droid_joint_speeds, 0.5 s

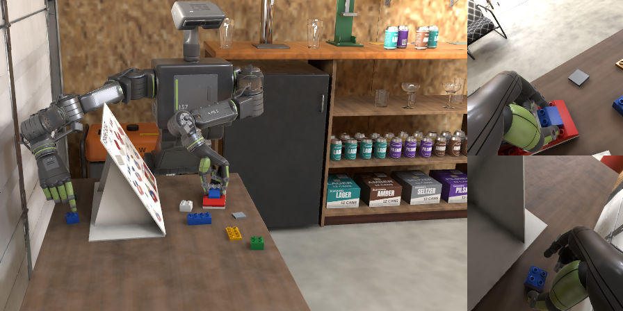R joints 76 51 -62 42 96 -65 -20, 628 -454 793, -4 24 -97, 99 16 -1, 37, tips 15 11 124, 15 83 125, 7 43 74, -10 40 66, -21 39 60. L joints 87 -13 -94 51 52 -102 143, 597 -50 785, 34 -9 -94, -27 -96 0, 15, tips 15 -26 124, 15 -67 126, 7 -44 63, -10 -43 56, -22 -42 51. Torso joints 244. Base. Camera 2079 -419 1382, -92 26 -31, 27 96 2

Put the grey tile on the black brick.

[0.00, 0.01, 0.00, 0.01, 0.00, 0.00, 0.00, 0.61, 0.000, 0.000, 0.000, 0.000, 0.000, 0.000, 0.000, 0.000, 0.000, 0.000, 0.000, 0.000, 0.000, 0.000, 0.000, 0.00, 0.01, 0.00, 0.01, 0.00, 0.00, 0.00, 0.26, -0.004, 0.093, -0.001, -0.003, -0.091, -0.003, -0.002, 0.001, 0.017, 0.000, 0.003, 0.014, 0.001, 0.004, 0.014, 0.000, 0.000, 0.000, 0.000]
